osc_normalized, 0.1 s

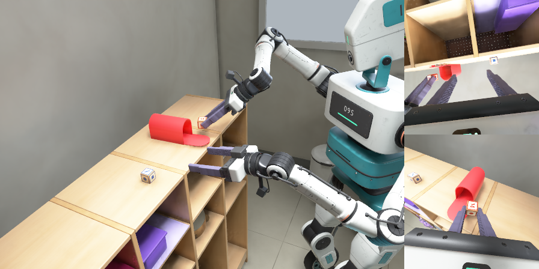R 597 -211 61, 69 -32 -64, -42 -91 0, 33. L 678 10 59, 62 -75 -23, 77 64 0, 92. Camera 869 799 639, -21 -83 -52, -96 29 -8

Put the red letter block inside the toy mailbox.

[0.045, 0.064, -0.004, 0.000, 0.003, -0.114, 0.64, 0.000, 0.000, 0.000, 0.000, 0.000, 0.000, -0.44]
